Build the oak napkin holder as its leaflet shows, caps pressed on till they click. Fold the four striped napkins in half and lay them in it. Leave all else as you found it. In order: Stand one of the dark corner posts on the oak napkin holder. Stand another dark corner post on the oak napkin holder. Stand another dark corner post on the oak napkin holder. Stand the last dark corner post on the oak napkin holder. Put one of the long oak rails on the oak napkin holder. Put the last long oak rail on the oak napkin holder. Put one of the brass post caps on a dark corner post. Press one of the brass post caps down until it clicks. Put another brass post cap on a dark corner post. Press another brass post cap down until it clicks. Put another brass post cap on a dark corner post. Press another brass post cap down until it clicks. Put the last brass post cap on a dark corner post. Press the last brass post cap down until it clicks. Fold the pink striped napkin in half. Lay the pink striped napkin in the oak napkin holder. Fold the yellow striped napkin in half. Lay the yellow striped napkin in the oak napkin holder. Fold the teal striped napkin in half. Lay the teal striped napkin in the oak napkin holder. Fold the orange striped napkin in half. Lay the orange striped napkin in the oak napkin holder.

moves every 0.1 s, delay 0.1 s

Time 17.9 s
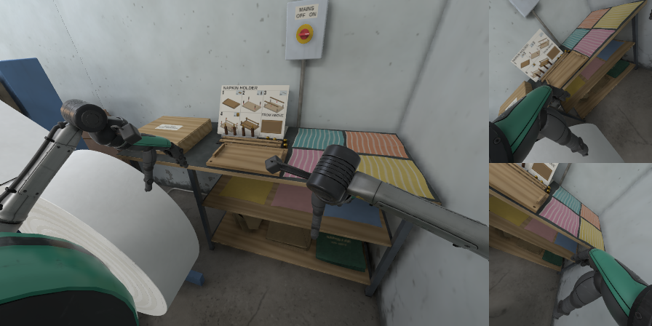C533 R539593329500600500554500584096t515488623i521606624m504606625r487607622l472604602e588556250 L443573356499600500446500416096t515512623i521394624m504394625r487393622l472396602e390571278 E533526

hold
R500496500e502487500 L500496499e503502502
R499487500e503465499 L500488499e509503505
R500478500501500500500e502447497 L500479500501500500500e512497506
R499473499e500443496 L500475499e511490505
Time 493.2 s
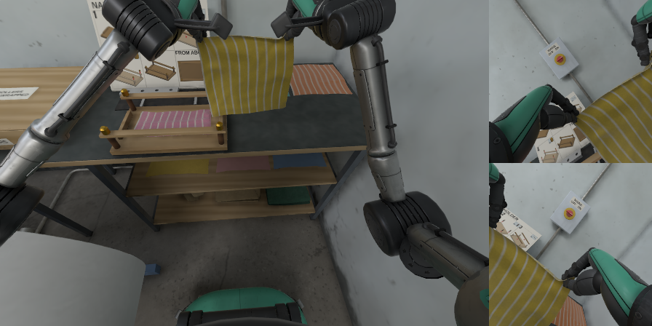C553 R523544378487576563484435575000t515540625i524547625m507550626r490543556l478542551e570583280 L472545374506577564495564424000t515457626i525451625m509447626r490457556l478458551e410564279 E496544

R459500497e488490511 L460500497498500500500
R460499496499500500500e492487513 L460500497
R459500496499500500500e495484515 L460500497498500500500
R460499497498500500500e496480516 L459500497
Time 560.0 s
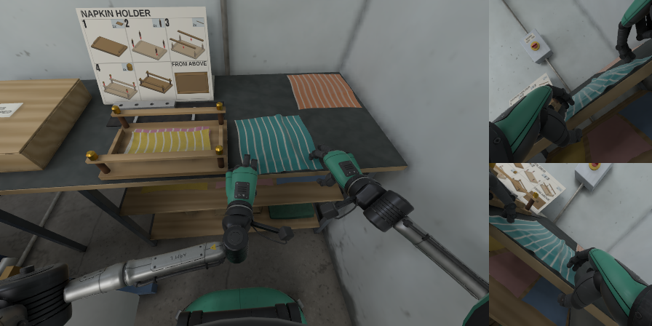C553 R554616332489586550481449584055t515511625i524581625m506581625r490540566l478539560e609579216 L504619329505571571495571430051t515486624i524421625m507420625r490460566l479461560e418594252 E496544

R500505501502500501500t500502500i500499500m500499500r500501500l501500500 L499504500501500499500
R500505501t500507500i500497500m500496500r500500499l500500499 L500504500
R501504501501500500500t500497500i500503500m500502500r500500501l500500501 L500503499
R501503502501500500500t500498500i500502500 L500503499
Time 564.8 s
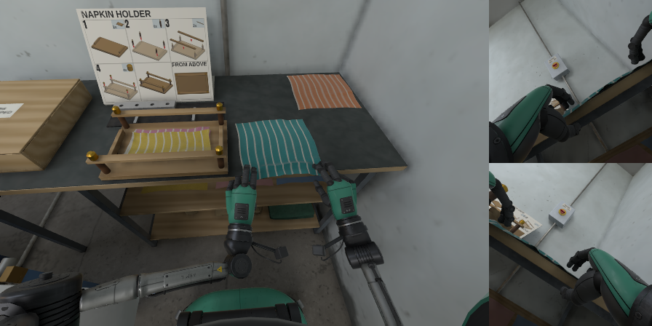C553 R555621329480542588491409541043t515524625i524581625m506582625r490540566l478539559e566597198 L504621326507542591497591458040t515474625i524420625m506420625r490460566l479461560e422596250 E496544

R500497500t500504500 L500497499t500496500e499499503
R500496499t500503500 L500497498t500496500
R500496498t500503500 L500496498
R500496498t500503500 L500496497t499497500
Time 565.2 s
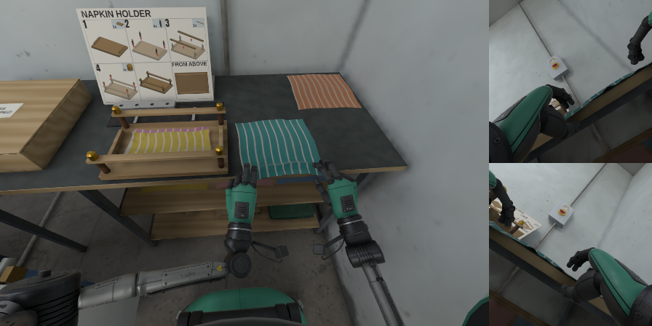C553 R555619329480542588491409541038t515528625i524582625m506582625r490540566l478539559e567597198 L504620326507542591497591458035t516470625i524420625m506420625r490460566l479461560e422596251 E496544

R500496497t500503500 L500496497t499496500
R500496497 L500496498
R500496498t499503500 L501496499t500496500
R500497499t499503500 L500497499t500496500
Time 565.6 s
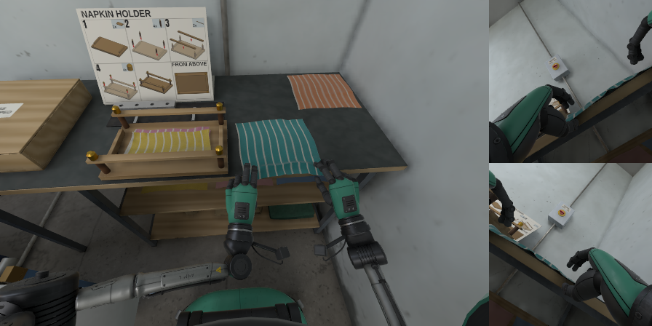C553 R555618328480542588491409541035t516532625i524582625m506582625r490540566l478539559e567596197 L504618325507542590497591458031t515466625i524420625m506420625r490460566l479461560e421596251 E496544

R500497500t500503500 Lt500496500
Rt500503500 Lt500496500
Rt500503500 Lt500496500
Rt500503500 Lt500496500
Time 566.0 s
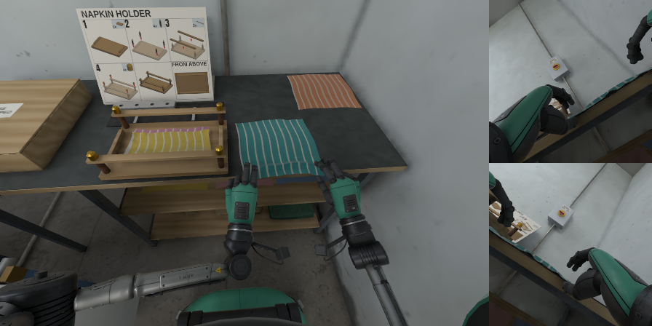C553 R555616328480542588491409541032t515535625i524582625m506582625r490540566l478539559e567596196 L504617325507542590497591458027t515461625i524420625m506420625r490460566l479461560e421596250 E496544

Rt500503500 Lt500494500
Rt500503500 Lt500495500
Rt500503500
Rt500503500 Lt500497500
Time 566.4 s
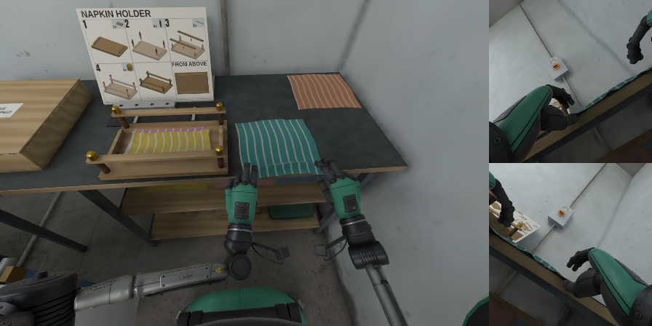C553 R555616328480542588491409541028t515538625i524582625m506582625r490540566l478539559e567596196 L504617325507542590497591458021t515456625i524420625m506420625r490460566l479461560e421596250 E496544

Rt500504500 Lt500494498i499505500m500506499r500500499
Rt500506500 Lt500498500i500502500m500502500r500501500
Li500505500m500505500r500501500
Li500505500m500504500r500500501
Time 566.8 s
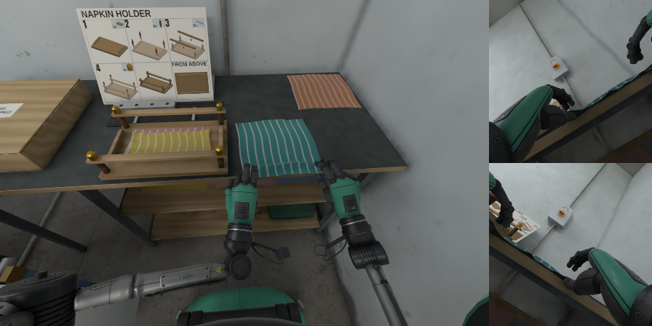C553 R555616328480542588491409541024t515542625i524582625m506582625r490540566l478539559e567596196 L504617325507542590497591458013t515451624i524423625m506424625r490460566l479461560e421596250 E496544

Rt500502500 Lm500505500r500499500
Rt500505498i500494500m500495500 Li500505500m500505500
Rt501512495i499491499m500491498r500500497l501500498 Li500505500m500505500
Rt500501500i500497500m500497500r500500501l501500500 Li500505500m500505500
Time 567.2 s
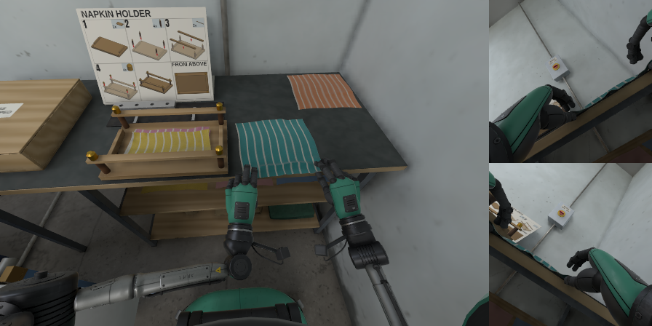C553 R555616328480542588491409541019t515547625i524581625m506581625r490540566l478539559e567596196 L504617325507542590497591458010t515452624i524428625m506428625r490460566l479461560e421596250 E496544

Ri500496500m500496500r500500501 Li500505500m500505500
Ri500497500m500497501 Li500505500m500505500
Li500505500m500505500
Ri500496500m500496500 Li500505500m500505500
